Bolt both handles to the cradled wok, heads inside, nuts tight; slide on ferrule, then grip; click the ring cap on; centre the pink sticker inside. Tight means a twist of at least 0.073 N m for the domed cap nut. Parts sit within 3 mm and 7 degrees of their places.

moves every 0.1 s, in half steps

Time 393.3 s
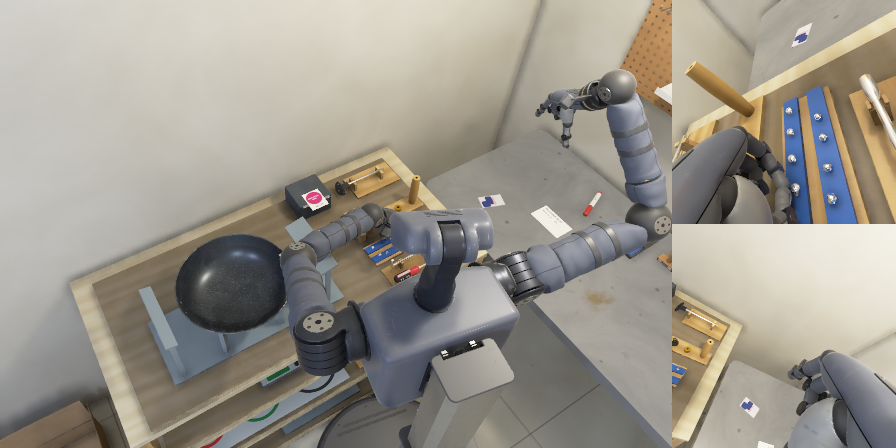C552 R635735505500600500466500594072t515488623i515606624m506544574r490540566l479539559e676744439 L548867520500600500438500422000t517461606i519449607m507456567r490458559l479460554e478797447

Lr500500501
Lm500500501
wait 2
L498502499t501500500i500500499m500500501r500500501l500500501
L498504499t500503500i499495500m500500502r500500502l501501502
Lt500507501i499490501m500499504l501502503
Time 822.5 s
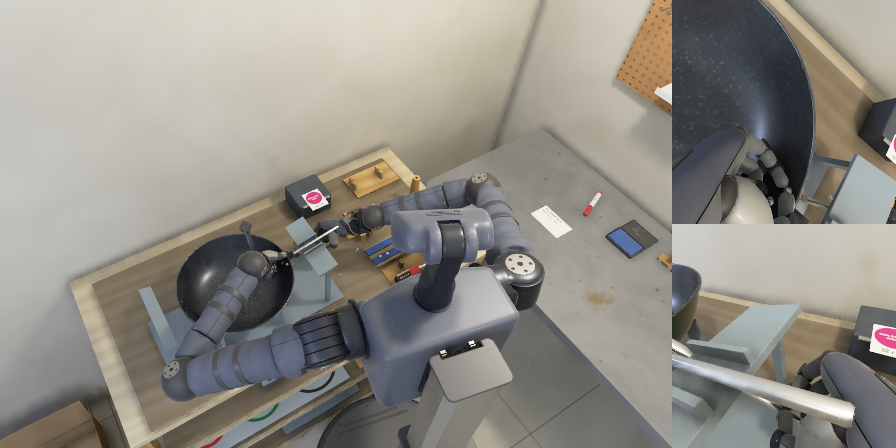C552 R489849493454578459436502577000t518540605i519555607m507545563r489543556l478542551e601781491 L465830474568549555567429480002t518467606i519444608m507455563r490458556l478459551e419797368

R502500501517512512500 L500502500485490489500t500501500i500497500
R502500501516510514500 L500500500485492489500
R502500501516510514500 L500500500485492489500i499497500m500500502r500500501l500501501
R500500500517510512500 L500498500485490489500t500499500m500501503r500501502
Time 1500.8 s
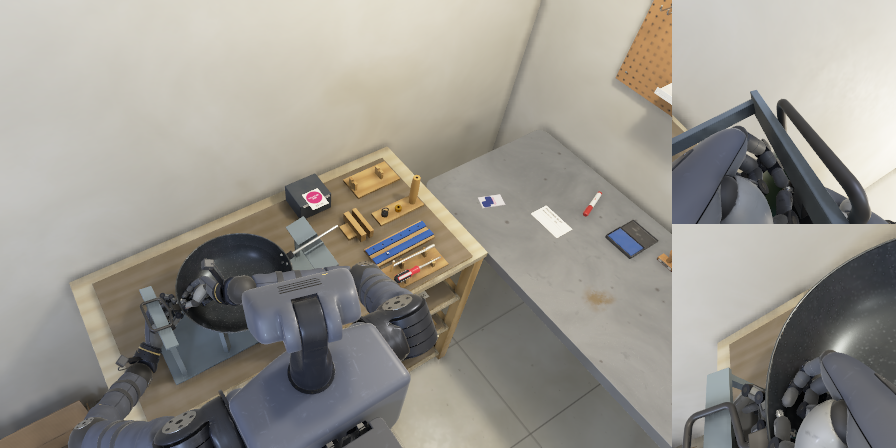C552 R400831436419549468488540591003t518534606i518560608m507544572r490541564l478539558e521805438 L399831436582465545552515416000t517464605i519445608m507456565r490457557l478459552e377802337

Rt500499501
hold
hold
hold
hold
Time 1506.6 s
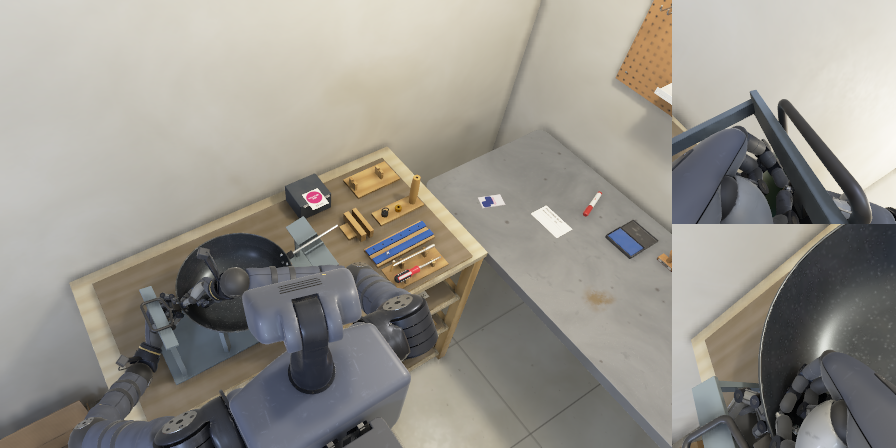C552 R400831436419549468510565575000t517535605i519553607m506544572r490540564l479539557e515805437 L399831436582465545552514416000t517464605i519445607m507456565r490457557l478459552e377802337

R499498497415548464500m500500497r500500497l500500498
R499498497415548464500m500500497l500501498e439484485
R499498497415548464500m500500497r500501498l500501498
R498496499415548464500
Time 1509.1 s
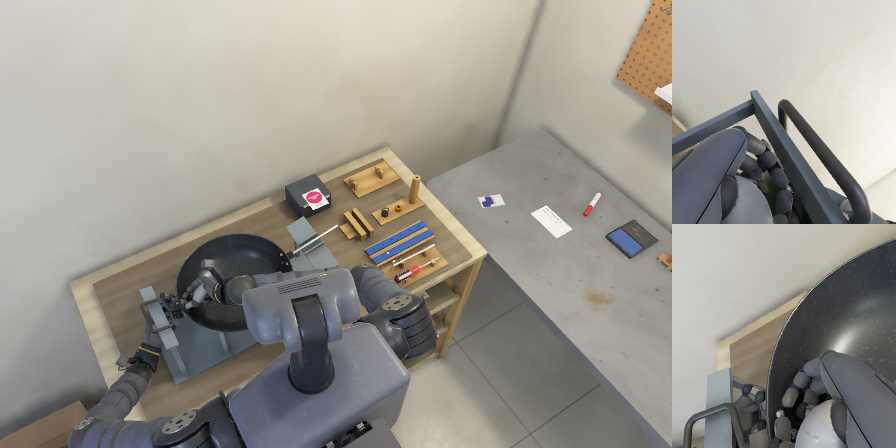C552 R400831436418548468489540591003t517533606i518560608m506543573r490540564l478539558e521806438 L399831436582465545552514416000t517464605i519446607m507456565r490457557l478459552e377802337

R500500500500500500500i499501500
Rt501503501i500496501m500501501r500500502l501500501
R498500499t500504500
Rt500504500i500495500
R498500499t500498500i501495500
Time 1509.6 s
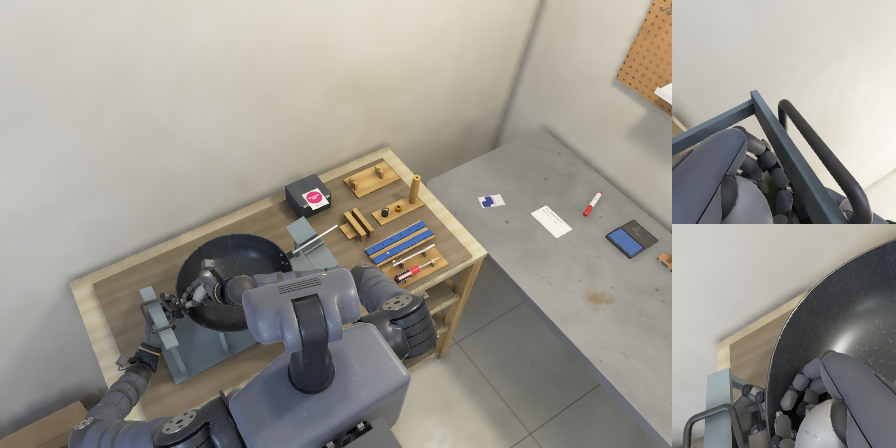C552 R400831436418548468488540591000t517536606i518556608m506544574r490540566l479539559e521806438 L399831436582465545552514416000t517464605i519446607m507456565r490457557l478459552e377802337

Ri500495500
Rt500499499i500499499
R499500497495504498500t500503498i500499498m500500499r500500498l500500499
R499500497465520486500m500500497r500500497l500500497e474492499
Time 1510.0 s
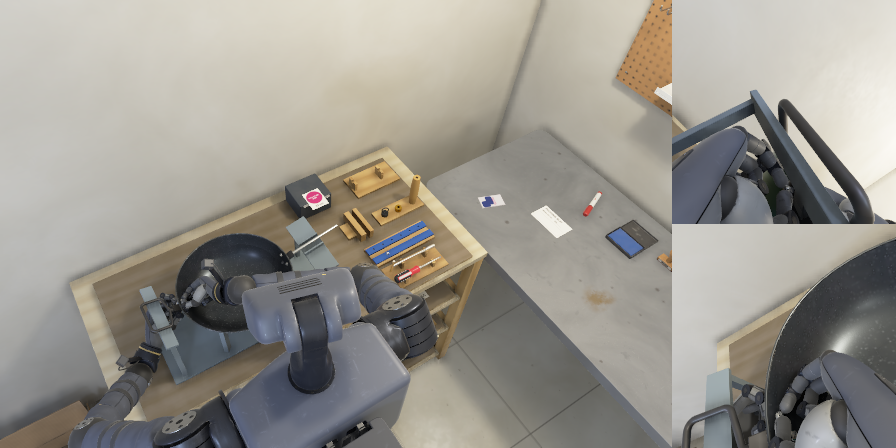C552 R400831436418549469490541591000t517535606i519554607m506544574r490540566l479539559e521806437 L399831436582465545552514416000t517464605i519446607m507456565r490457557l478459552e377802337

R499500497434538472500t501504499i501497499
R499498497419546466500m500500497r500500497l500500497
R499498497415548464500m500500497r500500497e437486489
R499496497415548464500i500498499m500500497l500501498
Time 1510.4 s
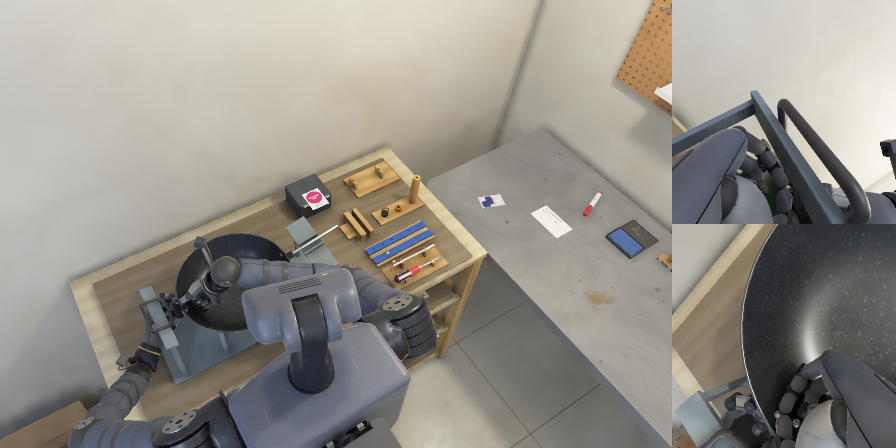C552 R400831435419549467528580553000t516535606i520553607m506544570r490540562l479539556e510804436 L399831437582465545552514416000t517464605i519445608m507456565r490457557l478459552e377802337

R499496497417550465500m500500497r500501498
R498496499417550465500
R498496499421544466500
R498498499450528480500
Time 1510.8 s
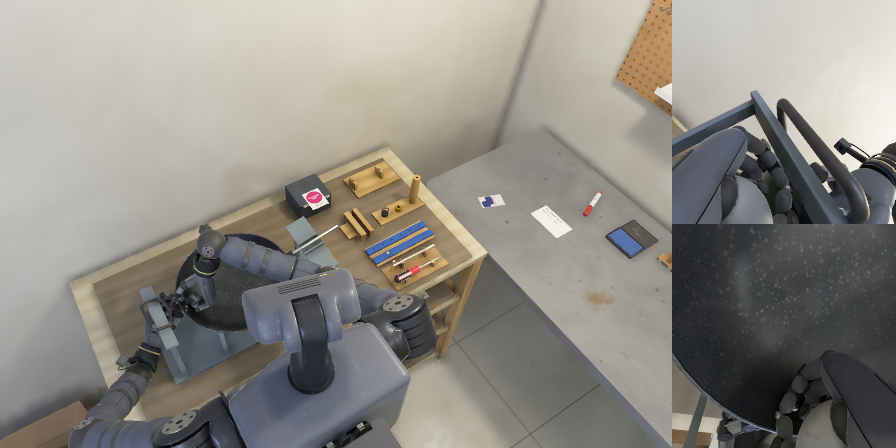C552 R400830435420550465557581486000t516535606i519553607m507544567r490541560l478540554e498801432 L399831437582465545552514416000t517463605i519445608m507456565r490457557l478459552e377802337

R500500500482510492500
R500500500496502498500
hold
hold
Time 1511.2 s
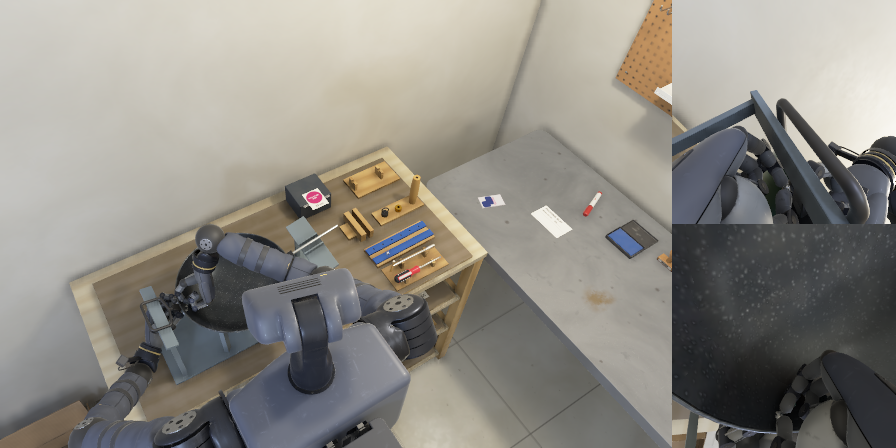C552 R400830435421550465559578477000t516535606i519553607m507544567r490541560l478540554e496800431 L399831436582465545552514416000t517463605i519445608m507456565r490457557l478459552e377802337

R501502503529484513500i500499500l500500499e521502512
R503502503561466525500t501501500l500500499
R505502504577456533500t500499500i500501500l500500501
R503502503581452534500t500498500i500502500l500500501
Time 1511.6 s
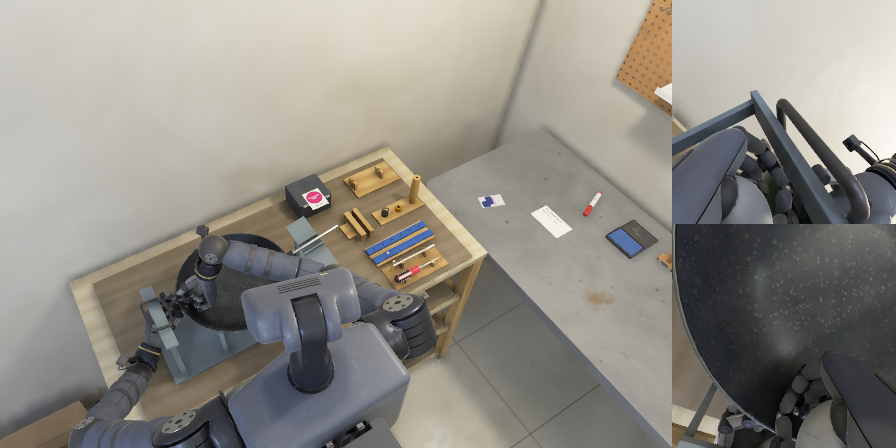C552 R400831435420550467546587520000t516535606i519553607m507544567r490541560l478540554e503802434 L399831436582465545552515416000t517463605i519445608m507456565r490457557l478459552e377802337

R501500503581452534500t500496500i500504500
R501500503581454534500e562510519
R502500501583454535500
R502500501577456533500
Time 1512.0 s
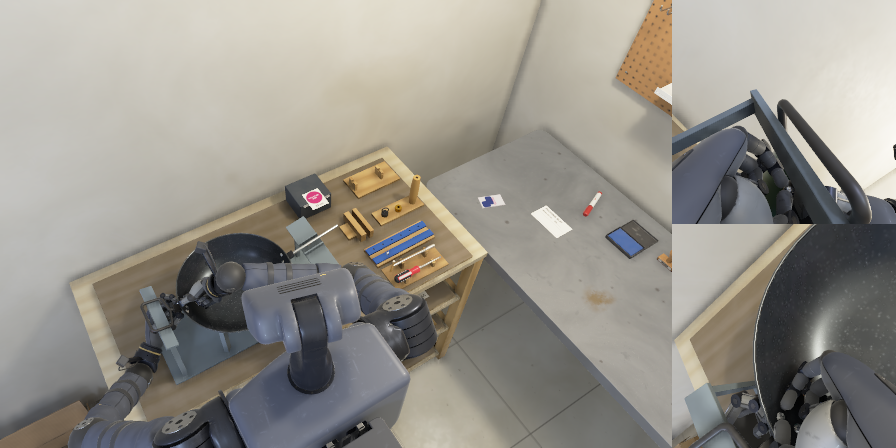C552 R400831436419549468507562578004t516531606i519557607m507544567r490541560l478540555e516805437 L399831436582465545552514416000t517464606i519446608m507456565r490457557l478459552e377802337

R500500500552470521500t499500500i499502500m500500501r500500501
R496502498526486512500
Rt500501500
R498502499502498501500
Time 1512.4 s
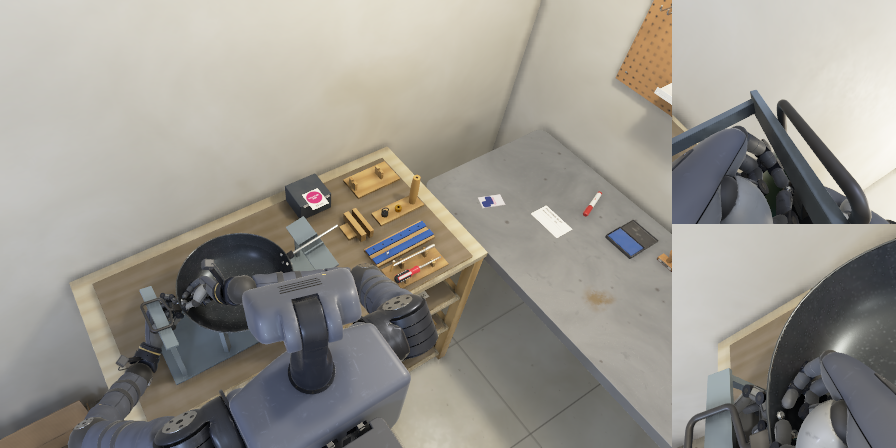C552 R400831436418548469488540591005t516531606i518559607m507544568r490541561l478540555e521806437 L399831436582465545552514416000t517464606i519446608m507456565r490457557l478459552e377802337

hold
hold
hold
hold
Rt499499501
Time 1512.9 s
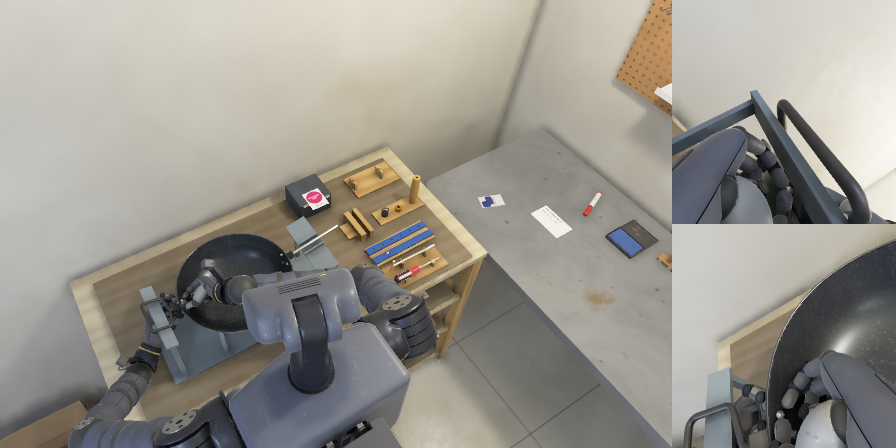C552 R400831436419549468488540591004t516532606i518559607m507544568r490541561l478540555e521806437 L399831436582465545552514416000t517464605i519446608m507456565r490457557l478459552e377802337

hold
hold
hold
hold
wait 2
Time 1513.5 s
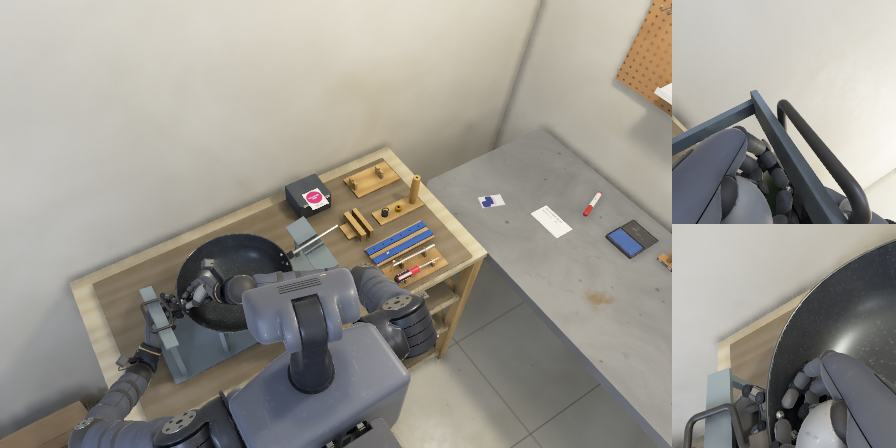C552 R400831436419548468488540591004t516532606i518559607m507544568r490541561l478540555e521806437 L399831436582465545552515416000t517464605i519446608m507456565r490457557l478459552e377802337

hold
hold
Rt500499501
hold
hold
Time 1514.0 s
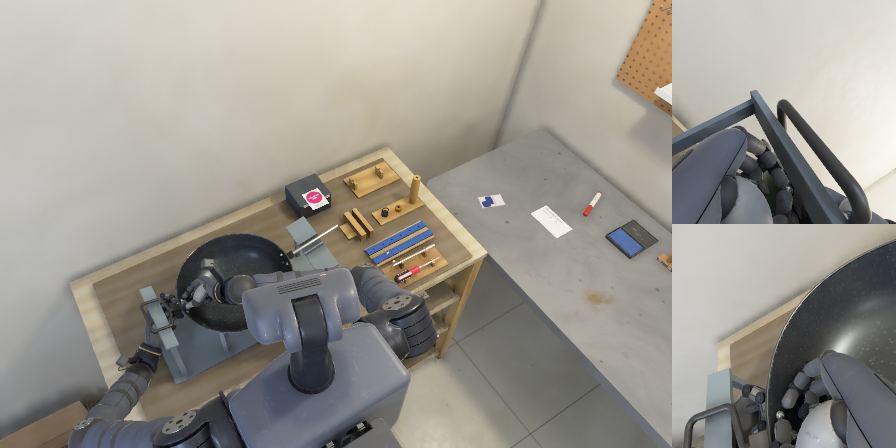C552 R400831436419549468488540591004t516532606i518559607m507544568r490541561l478540555e521806437 L399831436582465545552515416000t517464605i519446608m507456565r490457557l478459552e377802337

hold
Rt499498500
hold
hold
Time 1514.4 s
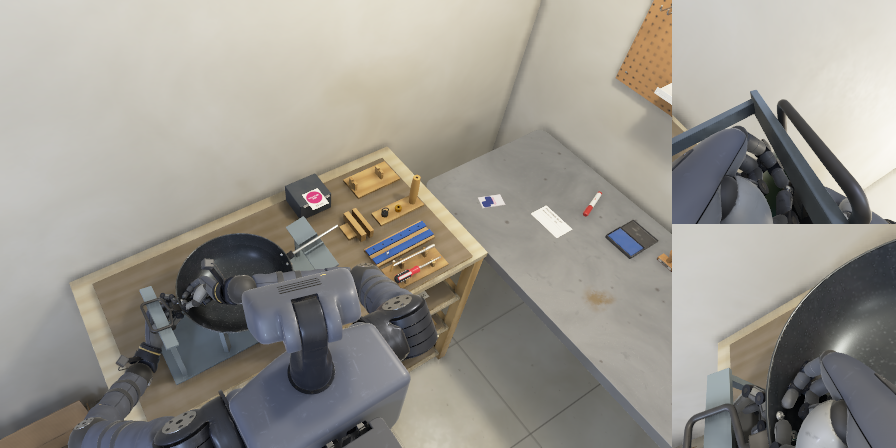C552 R400831436419549468488540591005t516531606i518559607m507544568r490541561l478540555e521806437 L399831436582465545552515416000t517464605i519446607m507456565r490457557l478459552e377802337

R499500497t500499501
Rt502501501i500498501m500500507r500499505l501499505
Rt502504501i501496501
Ri500496501
